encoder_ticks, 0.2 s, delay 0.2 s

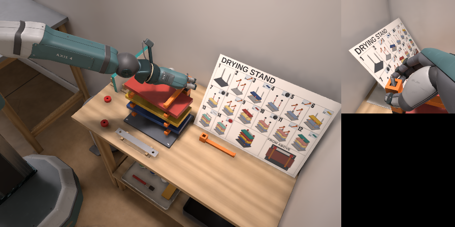R joints -44 57 61 4 61, 628 609 226, 0 74 -67, 100 0 1, 29, tips 15 26 124, 23 70 125, 7 70 125. Torso joints 608. Base. Camera 955 40 874, -35 50 -79, 82 57 1
1542,2694,2741,2097,2740,29,15,26,124,23,70,125,7,70,125,608,0,0,2048

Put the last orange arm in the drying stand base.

1545,2688,2748,2096,2739,40,15,18,124,24,75,125,7,75,125,609,0,0,2048
